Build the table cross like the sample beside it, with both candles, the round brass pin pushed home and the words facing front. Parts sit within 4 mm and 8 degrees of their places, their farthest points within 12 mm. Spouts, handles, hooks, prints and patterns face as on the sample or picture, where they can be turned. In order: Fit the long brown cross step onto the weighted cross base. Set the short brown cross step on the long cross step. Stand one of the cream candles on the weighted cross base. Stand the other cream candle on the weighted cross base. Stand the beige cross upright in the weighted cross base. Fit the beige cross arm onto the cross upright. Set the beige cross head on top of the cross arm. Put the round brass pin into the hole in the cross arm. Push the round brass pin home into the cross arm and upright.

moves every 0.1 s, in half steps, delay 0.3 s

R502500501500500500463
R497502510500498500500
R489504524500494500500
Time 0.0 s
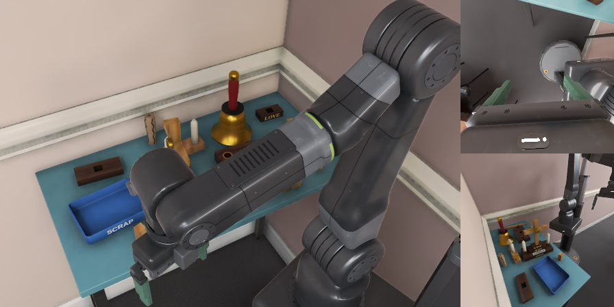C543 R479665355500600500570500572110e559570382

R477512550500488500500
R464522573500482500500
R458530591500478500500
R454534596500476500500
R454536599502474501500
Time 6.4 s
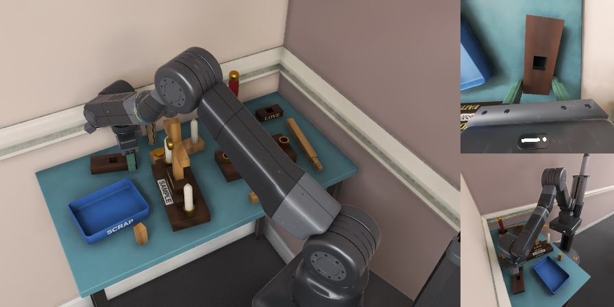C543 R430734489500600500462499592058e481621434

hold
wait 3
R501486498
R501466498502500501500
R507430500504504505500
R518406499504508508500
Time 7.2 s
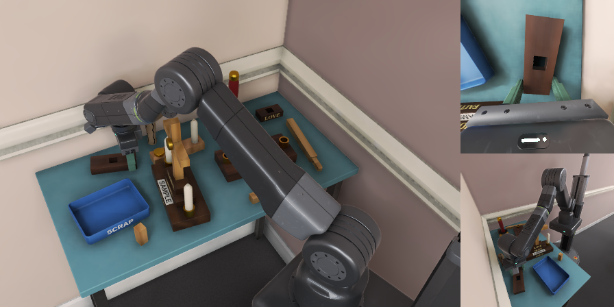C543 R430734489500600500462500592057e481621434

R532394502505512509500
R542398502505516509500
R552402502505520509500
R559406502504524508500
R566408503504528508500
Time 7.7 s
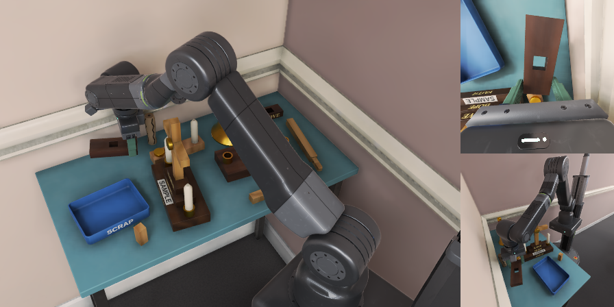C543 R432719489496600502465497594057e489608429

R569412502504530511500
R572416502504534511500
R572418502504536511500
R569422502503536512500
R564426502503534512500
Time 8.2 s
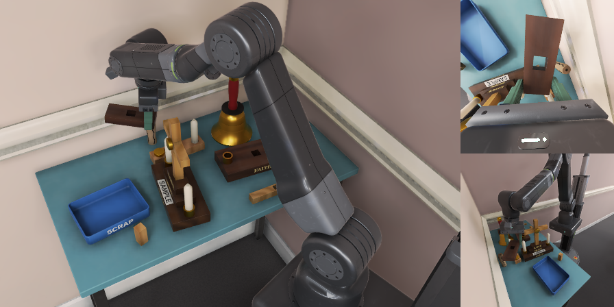C543 R449691490488599509490489599057e508590421

R560432503505534514500
R558434504505536514500
R556434503503536515500
R554436501503534515500
R553440500503534515500
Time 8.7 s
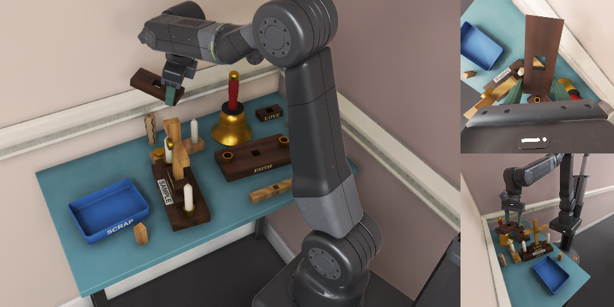C543 R467672491481597518523487596057e526579411

R552442502503534515500
R550442503505534516500
R549444502504534518500
R549448502504532518500
R550454503502532517500
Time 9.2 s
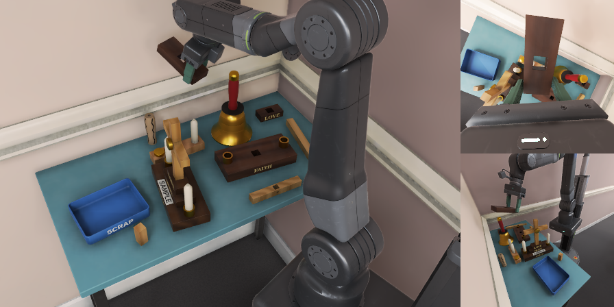C543 R481655492475593528555490583057e540573400

R553468503499534514500
R557488501496536512500
R553516500491536508500
R547540498487534507500
R535556497484534505500
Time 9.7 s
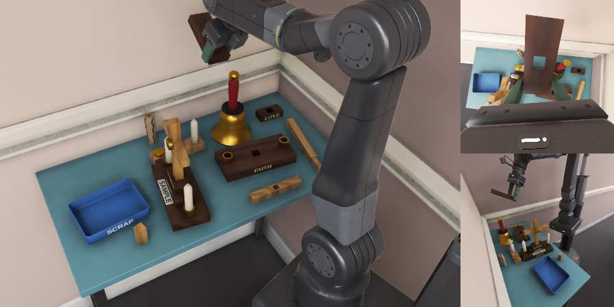C543 R494643493471588538578499562057e550571390

R527562498482532504500
R520566497482532504500
R518566496482534504500
R515566494483534502500
R512566494483532502500
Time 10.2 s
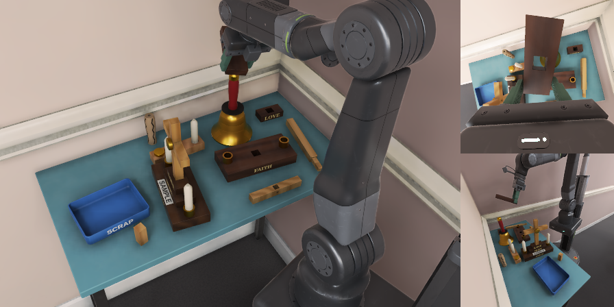C543 R505654493478591535594510534057e550571391

R511566496483532502500
R510566497483534502500
R508564496484536501500
R508564496484536501500
R506564495487534500500
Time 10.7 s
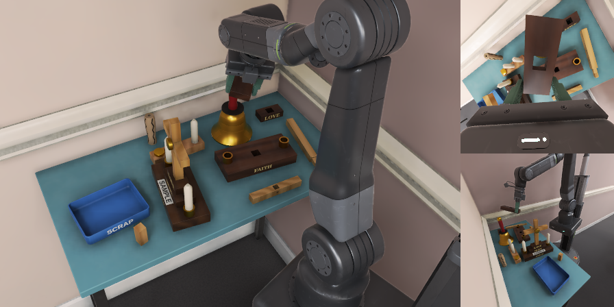C543 R509672492485596525599516502057e545572400

R506564495487534500500
R505562494487534500500
R505560496488536499500
R505560496488536499500
R504560495488536499500
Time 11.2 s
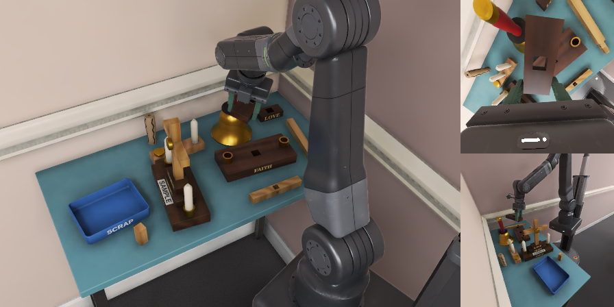C543 R511690492491598516594514468057e538576412

R504560495490536497500
R502560494490536497500
R502558494490536497500
R502556497491534495500
R502546497495528496500
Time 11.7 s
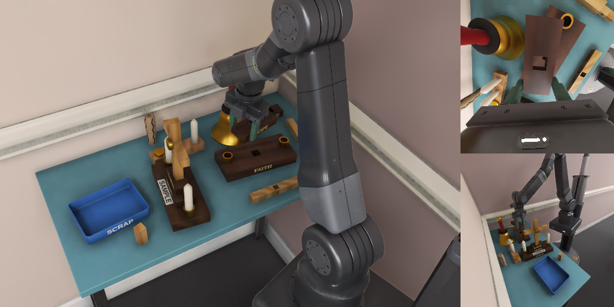C543 R512706491496600507578507437057e531582424

R501534496497522498500
R501522496498512499500
R501514498
R501506498
hold
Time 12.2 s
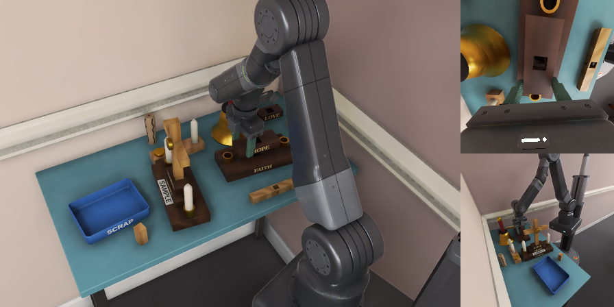C543 R512720490500600500557500418057e526589434

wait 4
R500498497
hold
hold
hold
R501504498500502500500
R501510498
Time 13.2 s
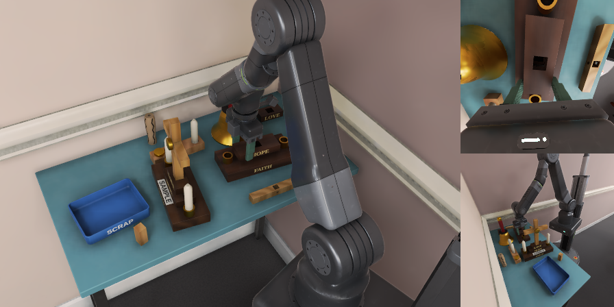C543 R512722490500600500556500417057e525590436

R501512498
R501510498500500500500
R501506498
R501504498
R500502497
R500500497499500502500
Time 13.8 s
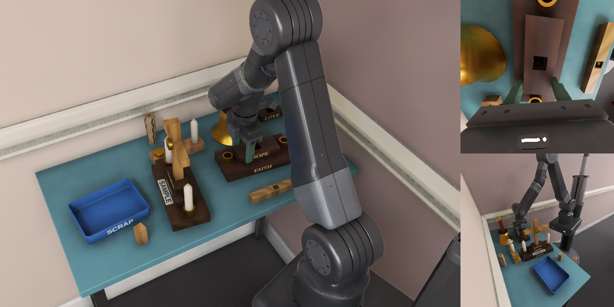C543 R512725490500600499555500417057e524592437

hold
hold
R500502497502500501513
hold
hold
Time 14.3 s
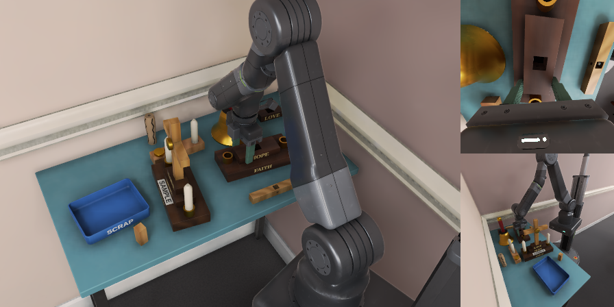C543 R512726490500600499555499416057e524592438

R501500498
R501494498
R501482498
R503464500500500500491
R513440510500502500500
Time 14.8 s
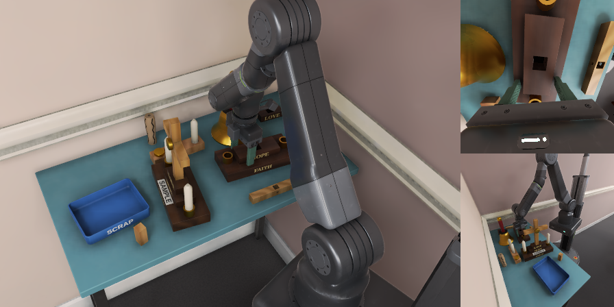C543 R512726490500600499555499416070e524592438

R527426521500504500500
R551436539500504500500
R571458555500506500500
R582478568500506500500
R580490574501506498500
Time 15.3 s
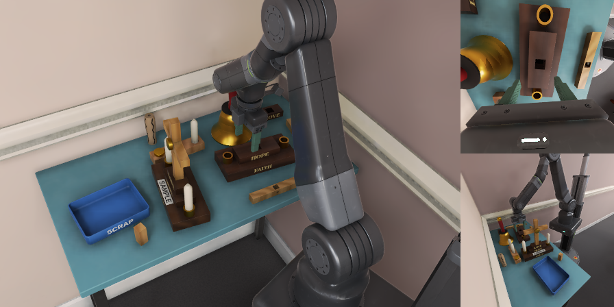C543 R516713494500600499553500415064e529587433

R568494582501504498500
R551494592501504498500
R532494600501506498500
R514496604500506500500
R498504604502506501500
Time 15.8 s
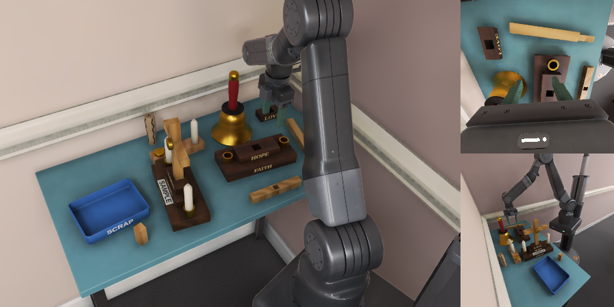C543 R535708514500600499549499413061e538590441

R490518601503504500500
R489544583501504498500
R492568562501506498500
R495572536
R497560513502504501500
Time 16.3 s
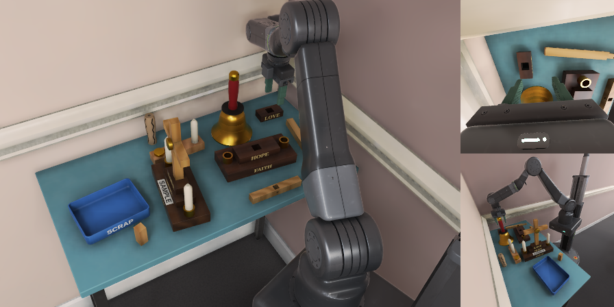C543 R537711541500600499545499411061e539605459

R499538502
R500520497
R500506497
hold
hold
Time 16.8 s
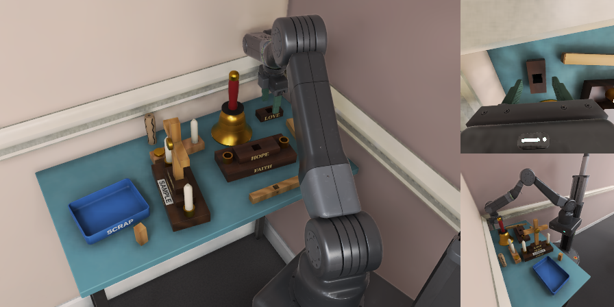C543 R536726548500600499542499409061e537619469

R501508498
R501518498
R500526497
R500528497
R500524497
R501516498
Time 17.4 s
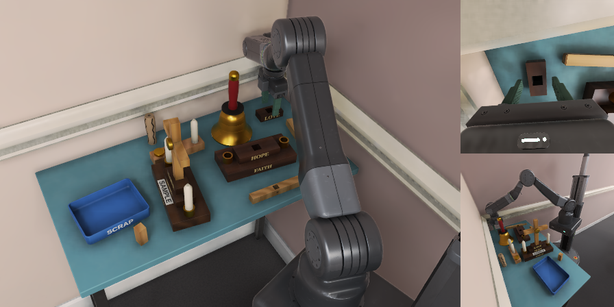C543 R536729548500600499542499409061e537621470

R500508497
hold
R500498497
R501496498503500500472
hold
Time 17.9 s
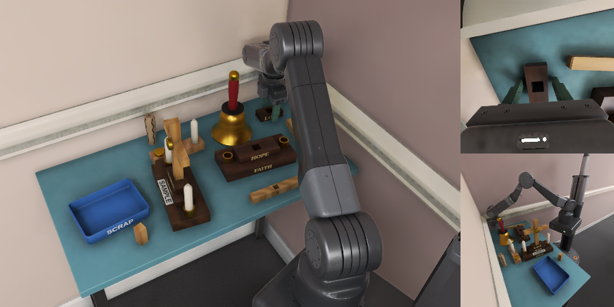C543 R536735548500600499542499409061e536623472

R500498497500500500500
R500498497
hold
hold
hold
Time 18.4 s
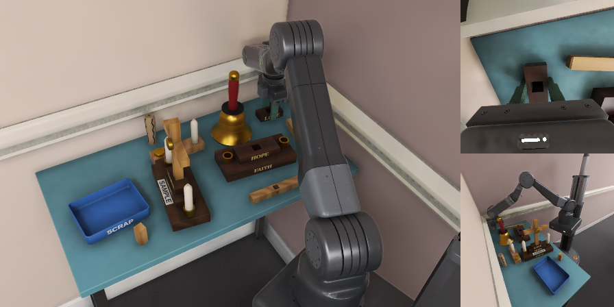C543 R536734548500600500542500409040e536623472

hold
R500484497
R502468494
R505444481
R512430461500502500500
R520434437
R526452417
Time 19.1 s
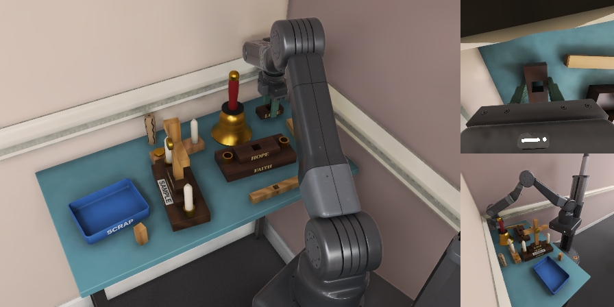C543 R536730548500600500542500409039e537621471

R524468403
R517478399500502500500
R500482399
R480482401
R459480408498502499500
